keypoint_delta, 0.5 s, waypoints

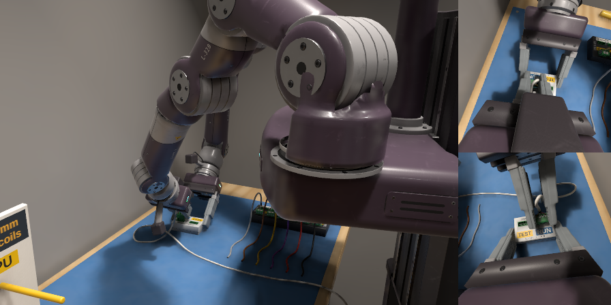R -87 474 958, -25 67 -70, -94 0 33, 74. L -108 443 949, 21 68 70, 94 5 -33, 19. Base. Camera 493, 1 29 96, 100 -2 0

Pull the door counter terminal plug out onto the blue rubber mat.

R499503498491502507510502501 L494498501490498505527502492 B500500500
